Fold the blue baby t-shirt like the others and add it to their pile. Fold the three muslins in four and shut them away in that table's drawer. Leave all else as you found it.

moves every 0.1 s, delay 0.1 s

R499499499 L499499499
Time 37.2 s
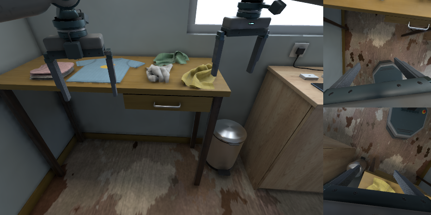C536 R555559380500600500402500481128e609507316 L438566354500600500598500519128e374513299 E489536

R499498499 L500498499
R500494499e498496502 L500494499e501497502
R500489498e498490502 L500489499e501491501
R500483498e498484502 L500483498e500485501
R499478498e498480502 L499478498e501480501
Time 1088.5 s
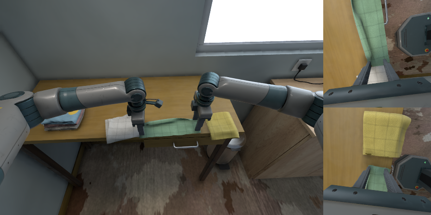C549 R534662361500600505505505400051e610586319 L468662354499600506505506400047e389588321 E497549

L500502498500500500508
L500502499
hold
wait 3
R500502499499500500510 L500502500499500500505
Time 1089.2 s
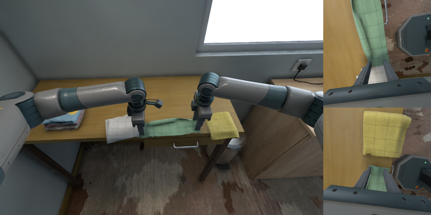C549 R534662361500600505505505400046e610586319 L468662354499600506505506400045e389589322 E497549

R500502500 L500502501499500500510
R500502501 L499502502499500500500
R500502502499500499504 L499502502499500500505
R500502503 L499502503
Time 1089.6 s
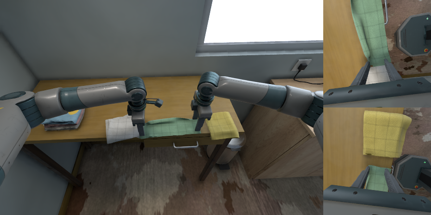C549 R534662362500600504505504400060e609586319 L468662355499600504505505400059e389589322 E497549

R500502502499500499504 L499502503499500500504
R500501502 L499501504
R500501502500500500503 L499501503500500500505
R500501503 L500501503
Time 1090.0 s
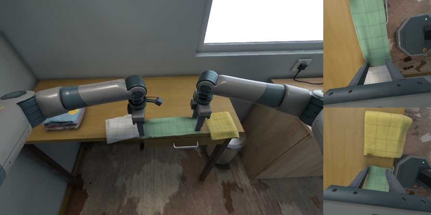C549 R534662363501600503505503400067e608586320 L468662356499600503505503400068e390588322 E497549

R500501503500500500504 L500501503500500500504
R499501503 L499501503
R500501502 L499501503
hold
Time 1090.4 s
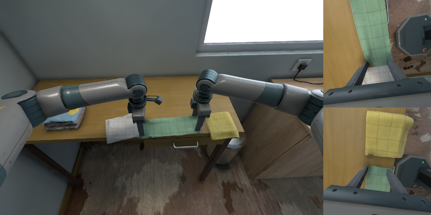C549 R534662364500600502505502400072e608586321 L468662357499600502505502400073e390588323 E497549

R500501501
hold
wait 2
R500501498
R500501497
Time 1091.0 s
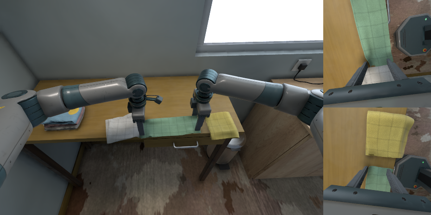C549 R534662364500600502505502400072e607586321 L468662358499600502505502400073e391588323 E497549

R500501495
R500501493 L500501499
R500501492
R501501492 L500501498
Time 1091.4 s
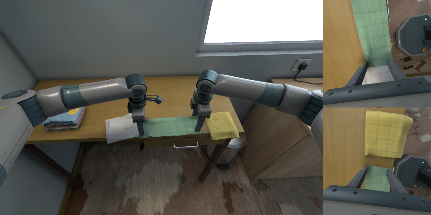C549 R534662363500600502505502400071e608586320 L468662358499600502505502400073e391588323 E497549

R501501494
R500501495
hold
hold
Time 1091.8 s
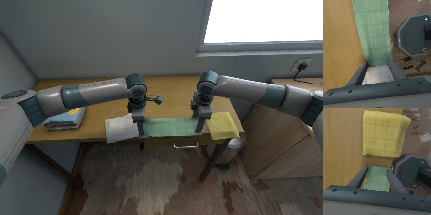C549 R534662361500600502505502400071e609586320 L468662357499600502505502400073e391588323 E497549

hold
R500488498503500500497e503493501 L500488498503500500500
R500477497506500500494e508487500 L500477496506500500495
R500472495511500501500 L500471494510500500500
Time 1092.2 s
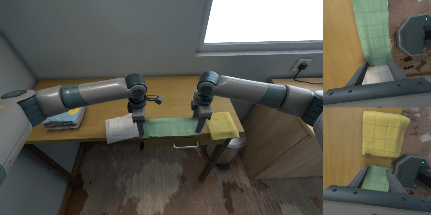C549 R534660360501600504505504400065e609586319 L468660357499600503505503400072e390588322 E497549

R500477491515500501500 L500475490514500500496
R500485487519500501500 L500483487518500501500
R500491484522500501494 L501490483522500501496
R500495481523500501500 L502494481523500502500
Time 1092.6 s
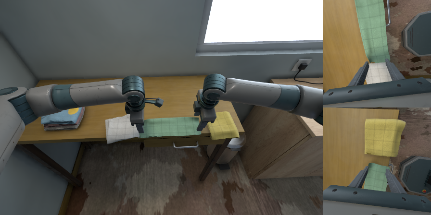C549 R535653358500598522505522403059e614582317 L468653354499598521505521402060e387585322 E497549

R501496479524500501496 L502495479524500501496
R500497478524500501500 L503496479524500501500
R500497478524500501496 L503497479524500501496
R499498480524499501500 L503498480524500501500
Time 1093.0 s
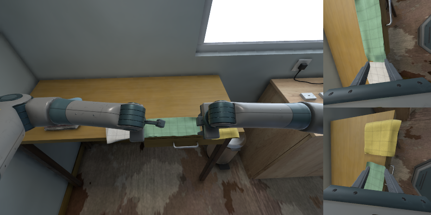C549 R535652351499587548504548413051e620588310 L469651348497588548504548412052e386589320 E497549

R500498482524499501495 L503499483524500501495e516522497
R500500486524500502500 L502501486524500501500
R500503489525500502496 L502503489524500501496
R500509491525500501500 L501509491524500501500
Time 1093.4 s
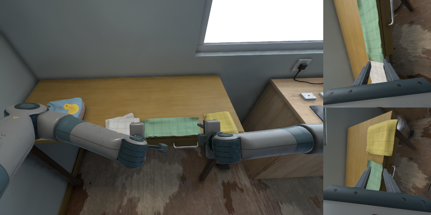C549 R535652346497571571504571429042e621597303 L470651342496571571503571429043e391597319 E497549

R500515492525500501496 L501515492524500501496
R499519493524500501500e495532477 L501520494523500501500e515535484
R499521494522500501500 L501522495522500501500e511538479
R499519496518499501500 L500520496518500501500e507535477
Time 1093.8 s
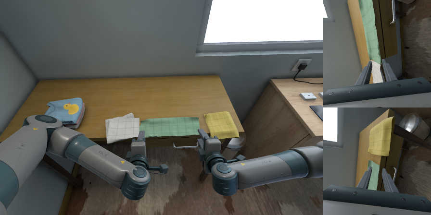C549 R535658344497548588502588452038e620609294 L470657340496549587502587451039e396608315 E497549

R499516497514499501500 L500516496514500501500e504528480
R499509498509499500500 L500510497509500501500e502516488
R499504498504500500497 L500505498504501500497e500507494
Le499501498
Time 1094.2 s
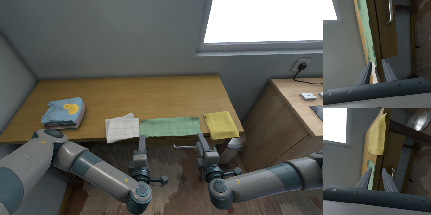C549 R535663343496534594502594466037e619616290 L471662340495534594502594466039e398618309 E497549

L499500499500500500500
hold
hold
hold
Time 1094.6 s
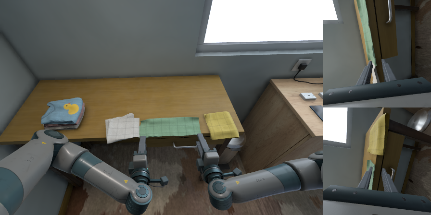C549 R535663343496533594502594467035e618616290 L471662339495534594502594466036e398619308 E497549

hold
R499498503 L499499504e496500498
R499498507 L499498508e493501496
R499497511 L498498511e491501495
R499497513 L498497512e491501495
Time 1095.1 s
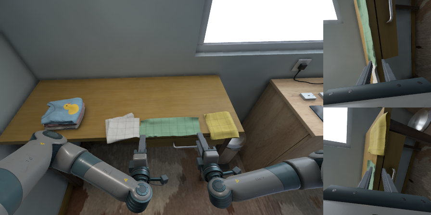C549 R535663344496533594502594467035e618616290 L470662341495534594501594466036e397619307 E497549

R499496513 L498498512e491501495
R499496511500500500494 L498498511501500500494e491502494
R499496506 L499497507e492504493
R499496502500500500495 L499496502500500500495e494505492
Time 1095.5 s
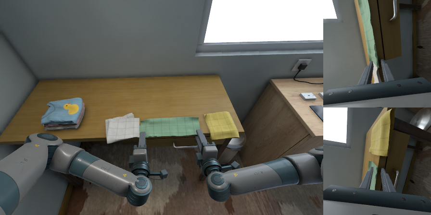C549 R535662349496534594502594466029e618614292 L470662345495534594502594466030e395620305 E497549

R499495499 L500496499e494506492
R499495498501500500495 L500495498500501500495e494506492
R500495498 Le495507491
L499496498
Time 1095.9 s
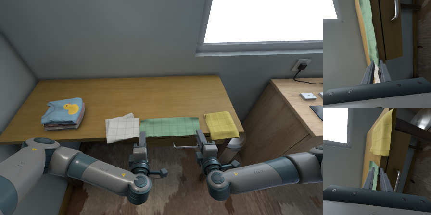C549 R535661349496533594502594467019e618614293 L470661346495534594501594466020e393621303 E497549

Le497504494
R499498499
hold
R499499499500500500495 L500499499500500500495
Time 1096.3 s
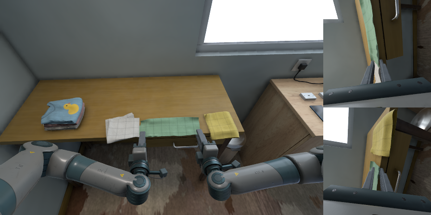C549 R535660349496533594502594467019e618614292 L470660346496534594501594466020e392623301 E497549

Le499503496
R500499499
hold
hold
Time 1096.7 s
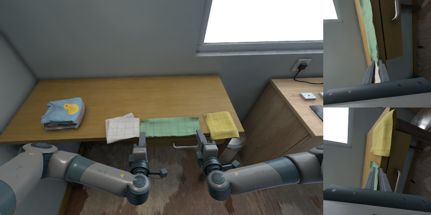C549 R535660349496533594502594467014e618614292 L470660345496534594501594466015e391624300 E497549

hold
R499499499500500500497 Le499504495
L499499499501500500497
R499500498500500500489 L499500498e497508489
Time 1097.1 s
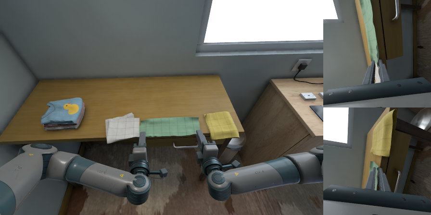C549 R535660349496533594502594467011e618614292 L470660346495534594501594466014e391624299 E497549

R499502498 L499503497500500500489e497509487
R500504497 L499504497e498509488
L500503498
hold
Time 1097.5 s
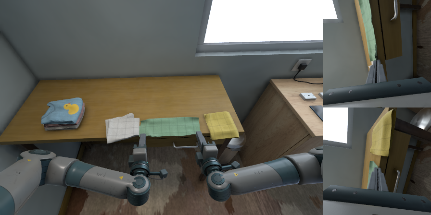C549 R535661348496533594502594467002e618614292 L470661345495534594501594466002e390627295 E497549

hold
hold
hold
R499498499 L499497499e499502497
R499496499 L499495499e498504494
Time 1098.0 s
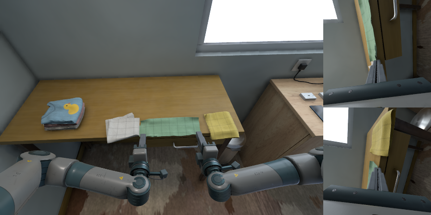C549 R535661348496533594502595467002e618614292 L470661345495534594501594466002e390628295 E497549

R499493499 L500493499e498505492
R500491499 L500492499e498505492
R500491499 L500492500
R500492500 L500493500
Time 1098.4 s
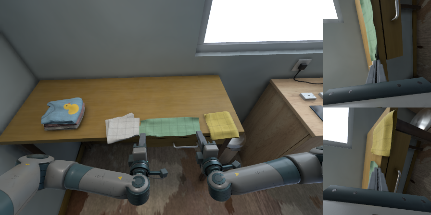C549 R535659348496533594502594467002e618614292 L470659345495535594501594465002e390629292 E497549

L500495500
L499497499
hold
hold
L500499499
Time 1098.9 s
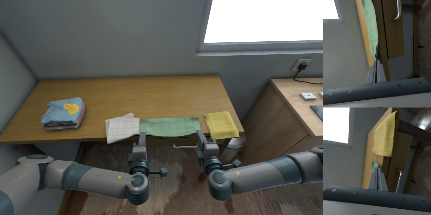C549 R535658348496533594502594467002e619613293 L470658345495534594501594466002e389630292 E497549

L500499499
R499497499500500500512 L500497500501500500512
R499494500 L500495501
R499493501500500500514 L500494501500500500506
L499495501
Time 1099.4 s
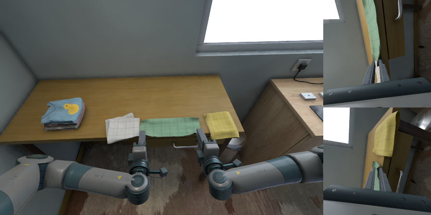C549 R535657349496533594502594467016e619613293 L470657346495534594501594466017e389629292 E497549

L499497500
L499498499
R500499497 L500499497
L500499497
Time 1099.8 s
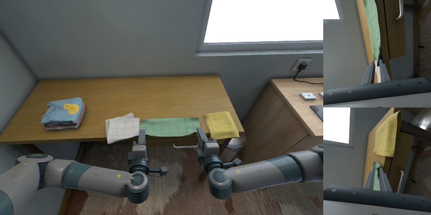C549 R535656349496533594502594467016e619613293 L470656346495534594501594466017e389629293 E497549

R500499497 L500499497
hold
hold
hold
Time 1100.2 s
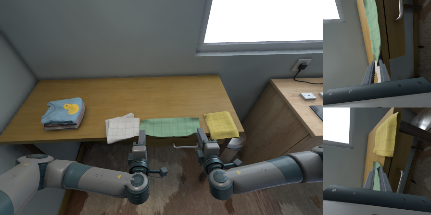C549 R535656348496533594502594467016e619613293 L470656345495534594501594466017e389629292 E497549

hold
R499499500500500500503
R499499502 L499499498e499505493
R499499504 Le498507489
R499500504500500500497 L499499497
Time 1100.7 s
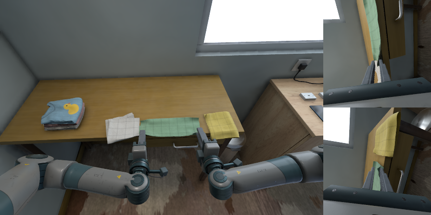C549 R535656349496533594502594467019e619613293 L470656345495534594501594466017e389630292 E497549

R499500504 Le499505492
R499501503500500500496 L500499498
hold
R500501499500500500488
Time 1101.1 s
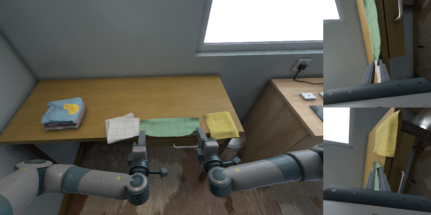C549 R535657350496534594502594466012e619612294 L470656345495534594501594466017e389632289 E497549

R500502497
R500504496
hold
hold
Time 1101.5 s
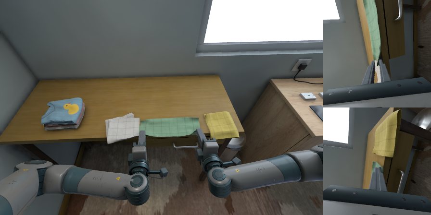C549 R535658350496534594502594466000e619613293 L470656345495534594501594466017e389632288 E497549

hold
L499499499
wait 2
R499498500501500499512 L500498499
R499496501501500499522
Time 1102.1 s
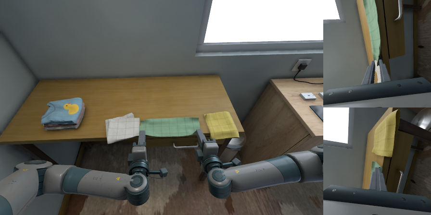C549 R535658350496534594502594466003e619613293 L470656345495534594501594466017e389632288 E497549

R499496502 L500497499
R500496503500500500508 L499497499
R500495504 L499497499
R500496504 L499498499
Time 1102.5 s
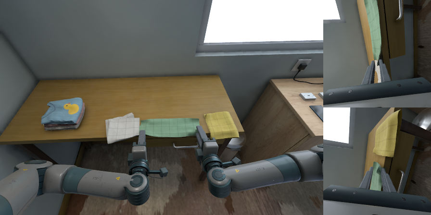C549 R535657350496533594502594467030e619613293 L470655345495534594501594466017e389632289 E497549

L500498499
hold
L500499499
hold
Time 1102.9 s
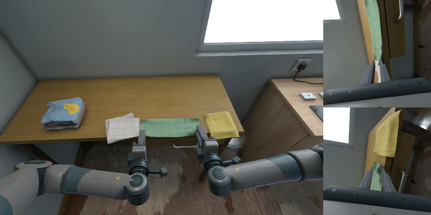C549 R535656351496534594502594466030e619612294 L470655345495534594501594466017e389632289 E497549

hold
R500499502501500500500
hold
hold
L500500500
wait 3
R500491496 L499493495500500500504e500504494
R500485490500500500500 L499487492498500499506e500508489
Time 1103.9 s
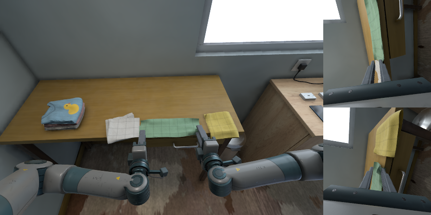C549 R535656351496534594502594466030e619612294 L470655345495534594501594466018e389632289 E497549

R500482489495500500500 L499484493493500499500e501505494
R500484493489500499503 L499485497488500499500e503498504
R500486499483500499500 L500486502483500499500
R499488503480500499500 L500488506480500499505
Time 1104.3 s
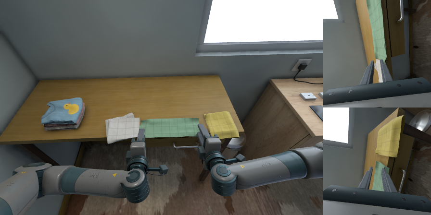C549 R535651348496541591502591459033e620610295 L470650343496543590502590457023e389633287 E497549

R499489505478500499500e500470523 L500490508478500499500
R499490505477500499500e499468524 L499491509478500499503
R499492506477500499500e499466524 L499492509478500499500
R499494506477500499503 L499494510478500499500
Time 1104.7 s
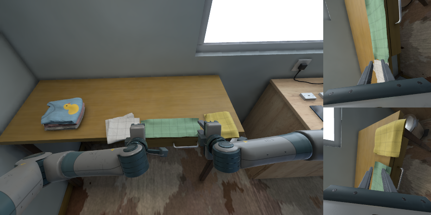C549 R535648350497563578503578437033e621601301 L470647346496564576503576436031e392629293 E497549

R499496508477500499500 L499496511477500499500
R499497508477500499500 L499497512477500499504
R499498510477500499500 L499499512477500499500e505480523
R499500511477501499500 L499501513478500498500e502473526
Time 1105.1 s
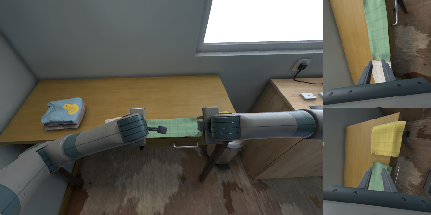C549 R535647353498581558504558419036e621590308 L470646350497583556503556418035e395625300 E497549

R498502513477500499500 L499503514478500498500e499468528
R498504515477500499503 L498504515478500498503e497467526
R498505517477500499500 L498506517478500499500e500466526
R498506518477500499500 L498507518478500499500e502467524
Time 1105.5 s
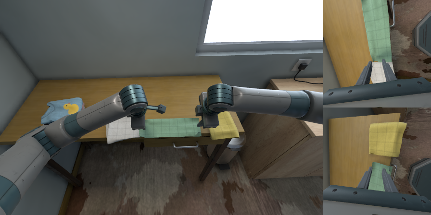C549 R535648358499594534505534406039e618583314 L470648355498594533504533406038e395615309 E497549

R498507518479500499500 L499508518479500498500e504469522
R498508518481501499500 L498508517481499498500e505471520
R498507515485501500500 L498508514485499498500e505475517
R498506511488500500500 L498506511489500499503e506482513
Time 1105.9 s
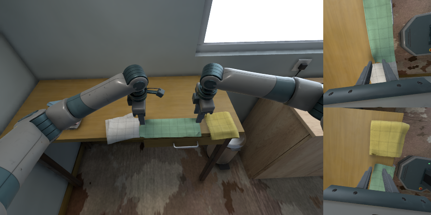C549 R534651365500600510505510401039e611580320 L469651362499600509505509400038e396604317 E497549

R499503506493500500500 L499503506493500499500e505489508
hold
R500499500
L500499499
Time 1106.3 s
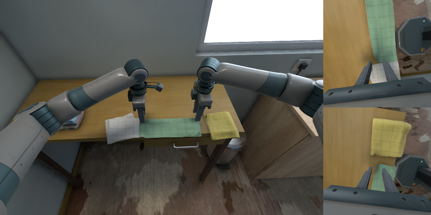C549 R534653367500600501505501400039e607580323 L469653364500600500505500400041e398599320 E497549

hold
hold
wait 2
R500504499 L499504499500500500497
R500509499500500500497 L499509499
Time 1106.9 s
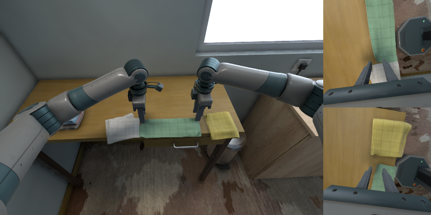C549 R534653367500600501505501400039e607580323 L469653364500600500505500400041e398599320 E497549

R500514499 L499514499
R499516499 L500516499501500500497
R499516498 L500516498
R499514498500500500491 L500515498500500500493
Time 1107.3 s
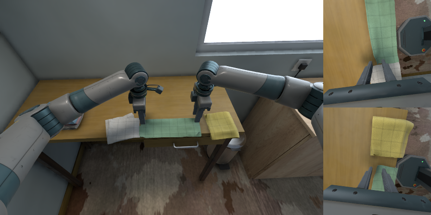C549 R534657367500600501505501400036e606582322 L469657364500600500505500400035e398601319 E497549

R500509498 L499510497500500500500
R500504497500500500493 L499505497500500500493
R500501497 L499501497
R499499496501500500492 L500499496500500500492
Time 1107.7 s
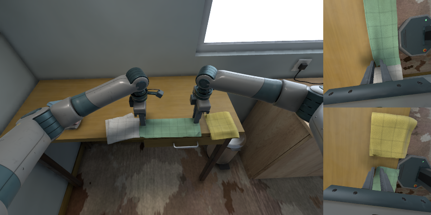C549 R534661367500600501505501400020e606584322 L469661363500600500505500400021e398603318 E497549

R499499496
R500499496 L500499496
hold
R500499498
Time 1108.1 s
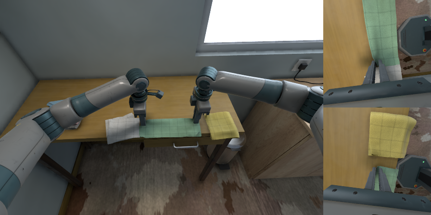C549 R534661366500600501505501400012e607584322 L469661363500600500505500400013e398603318 E497549

hold
R499499499500500500488 L499499499500500500494
R499499498 L499499498500500500494
L500499498500500500495
